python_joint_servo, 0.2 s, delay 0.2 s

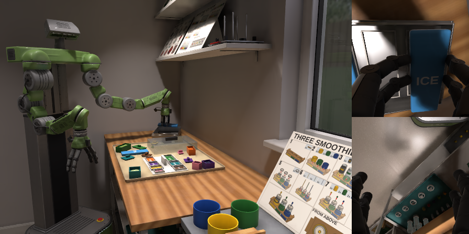R joints 6 -38 74 76 121 146 25, 400 -229 37, 0 0 -100, 0 100 0, 126, tips 18 -74 147, 18 74 147, -18 74 147, -18 -74 147. L joints 55 25 42 41 121 131 4, 357 681 75, -13 15 -98, -33 93 18, 50, tips 18 60 147, 18 -6 144, -18 -4 143, -18 63 147. Torso joints 630. Base. Camera 1400 -1164 480, -45 88 -16, 89 45 -1
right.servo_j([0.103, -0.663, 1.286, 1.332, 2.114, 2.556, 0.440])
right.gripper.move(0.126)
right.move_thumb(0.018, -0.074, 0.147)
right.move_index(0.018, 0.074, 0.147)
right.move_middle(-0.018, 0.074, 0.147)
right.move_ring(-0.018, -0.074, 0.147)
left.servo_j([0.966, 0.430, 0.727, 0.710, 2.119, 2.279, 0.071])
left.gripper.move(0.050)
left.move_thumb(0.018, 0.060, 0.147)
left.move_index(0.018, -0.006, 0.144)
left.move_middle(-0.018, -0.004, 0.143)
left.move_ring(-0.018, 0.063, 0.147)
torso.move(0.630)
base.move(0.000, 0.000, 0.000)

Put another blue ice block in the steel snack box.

right.servo_j([0.104, -0.665, 1.286, 1.333, 2.114, 2.556, 0.440])
left.servo_j([0.953, 0.433, 0.646, 0.732, 2.139, 2.173, 0.154])
left.gripper.move(0.035)
left.move_thumb(0.017, 0.035, 0.148)
left.move_index(0.018, 0.013, 0.133)
left.move_middle(-0.018, 0.013, 0.132)
left.move_ring(-0.018, 0.053, 0.149)
